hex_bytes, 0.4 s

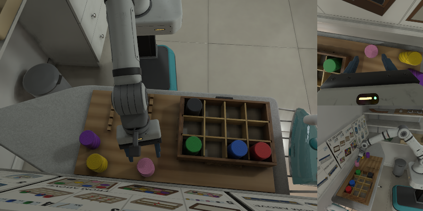R -61 645 119, 7 92 -39, -99 1 -16, 69. Base. Camera 1649, -3 92 39, 100 3 0

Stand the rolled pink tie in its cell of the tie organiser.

8268348147F38068095FE800800800
